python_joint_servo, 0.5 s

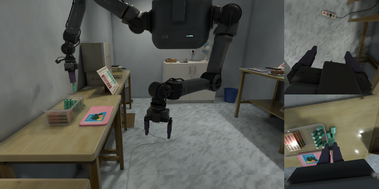R joints -32 134 -62 105 11 21 2, 176 -677 187, 0 0 -100, -93 -36 0, 14. L joints 8 -6 -38 86 -4 -96 42, 390 -38 14, 0 0 -100, 0 -100 0, 94. Torso joints 441. Base. Camera 1043 107 408, -91 -30 -29, -31 95 -1
right.servo_j([-0.560, 2.330, -1.086, 1.830, 0.198, 0.372, 0.039])
right.gripper.move(0.014)
left.servo_j([0.131, -0.111, -0.655, 1.506, -0.071, -1.678, 0.734])
left.gripper.move(0.094)
torso.move(0.441)
base.move(0.000, 0.000, 0.000)

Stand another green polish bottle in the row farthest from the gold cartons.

right.servo_j([-0.571, 2.367, -0.989, 1.880, 0.136, 0.318, 0.096])
right.gripper.move(0.013)
